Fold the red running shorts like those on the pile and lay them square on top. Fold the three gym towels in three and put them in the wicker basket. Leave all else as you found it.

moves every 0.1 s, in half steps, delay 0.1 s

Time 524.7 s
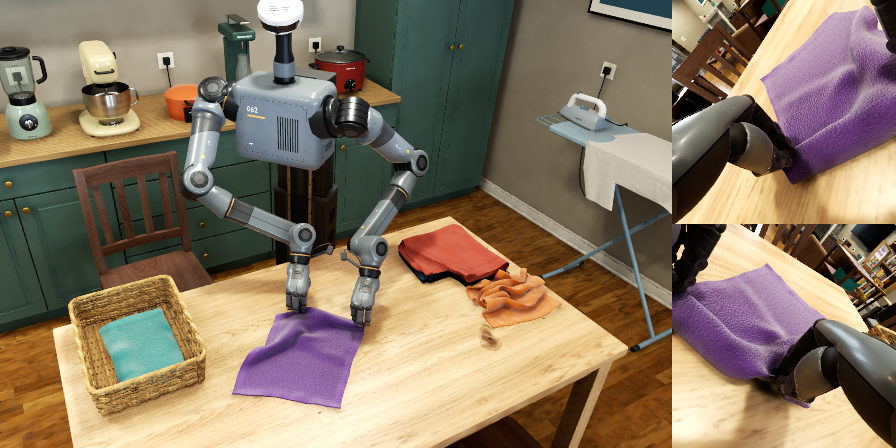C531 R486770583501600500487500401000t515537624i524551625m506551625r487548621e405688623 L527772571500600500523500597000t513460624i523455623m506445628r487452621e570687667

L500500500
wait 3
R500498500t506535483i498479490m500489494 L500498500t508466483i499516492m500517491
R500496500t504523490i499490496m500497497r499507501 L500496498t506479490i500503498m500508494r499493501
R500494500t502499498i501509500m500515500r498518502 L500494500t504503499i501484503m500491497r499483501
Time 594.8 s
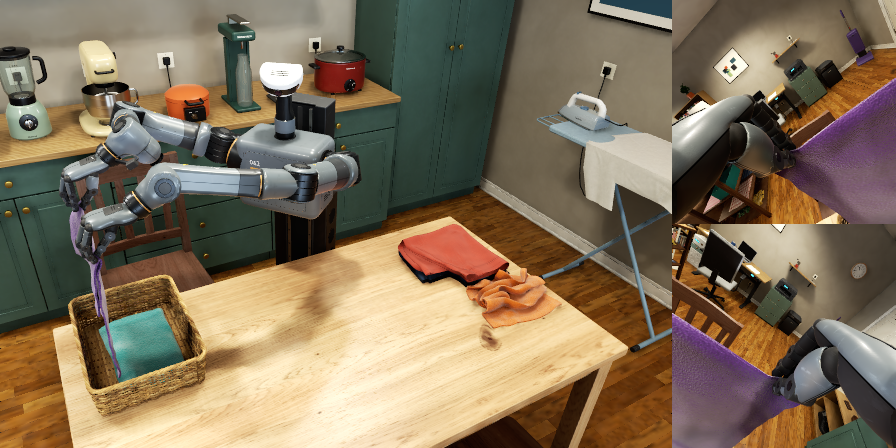C531 R346672560475596486415472456000t515534624i524550625m506551626r487547621e348654662 L373674510467593483582537544000t516462624i524447626m506448625r487452621e483660574

hold
hold
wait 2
R492502495500500502500 L494502495498500502500
R485506491500500504500 L487506489
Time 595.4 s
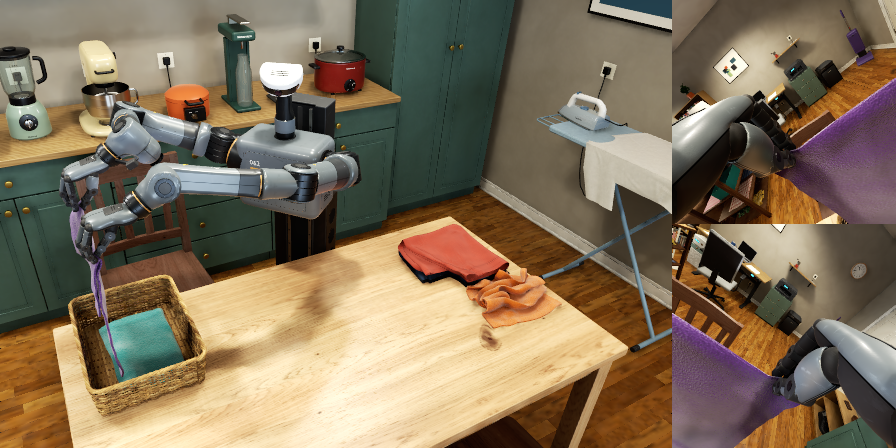C531 R346672560475596486415472456000t515534624i524550625m506551626r487547621e348654662 L373674510467593483582537544000t516462624i524447626m506448625r487452621e483660574

R479512486498500504500 L480514482
R477518484497500506500 L476520482498500502500
R479528486497500506500 L481528484498500504500
R489534491 L491534489498500504500
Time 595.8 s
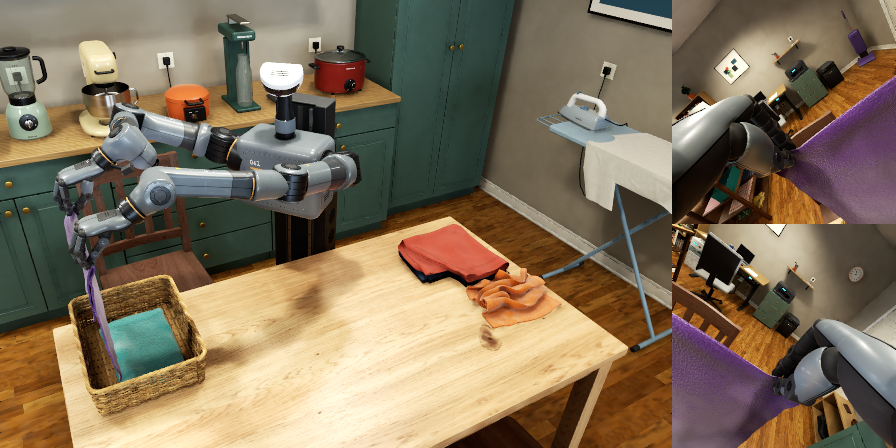C531 R343674558473595485416469456000t515534624i524550625m506552626r487547621e348655661 L370676508466592482581538544000t516462624i524447626m506448625r487452621e475662578

R502540498 L502538496
R512544505 L512540503500500498500
R521536512502500496500 L521536510503500494500
R527528517505500490500 L527528515505500490500
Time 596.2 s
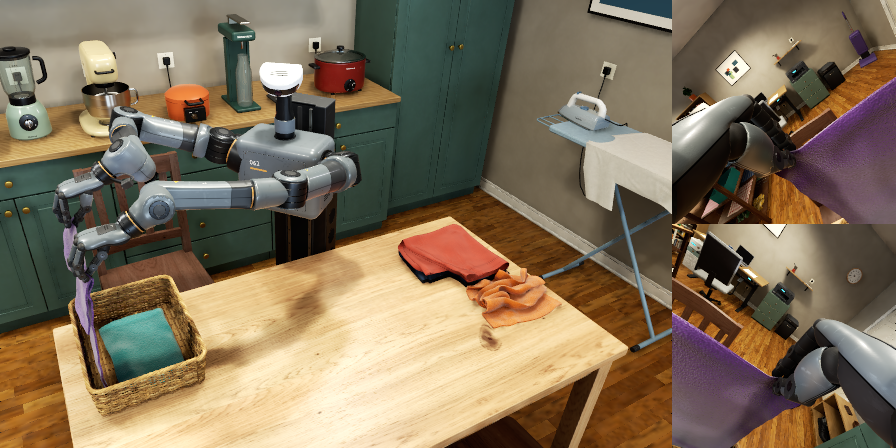C531 R341682556471594485416467456000t515534624i524550625m506552626r487547621e347658661 L368684506465592481581540543000t516462624i524447626m506448625r487452621e478666575

R534520519505500488500 L536522519505500490500
R542520522505500490500 L544520522505502490500e555490475
R546520522505500490500 L548522523507500491500e554488479
R542520522507500491500 L544522522507500491500
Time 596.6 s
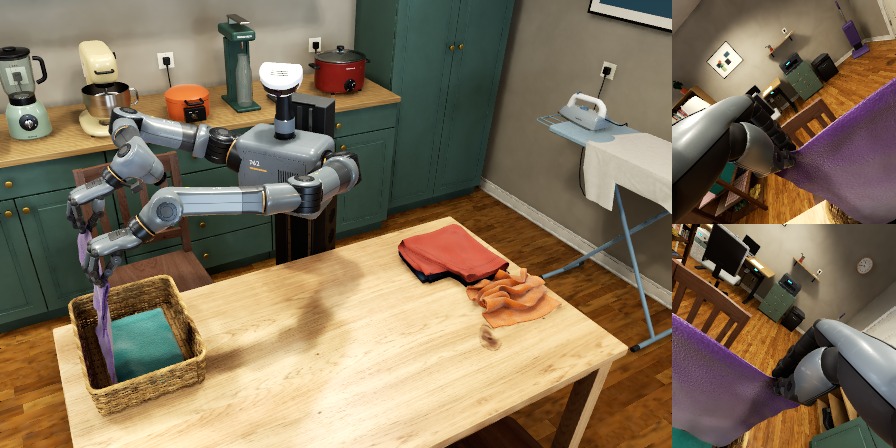C531 R349689560477597488414474455000t515534624i524550625m506551626r487547621e346659662 L375691510471594484584533544000t516462624i524447626m506448625r487452621e488666570

R536524521507500491500e502494504 L538524520505500490500
R532528519505500490500 L534526519505500488500
R533530517505500490500 L535530517505500488500
R533532517505500490500 L533530517505500490500
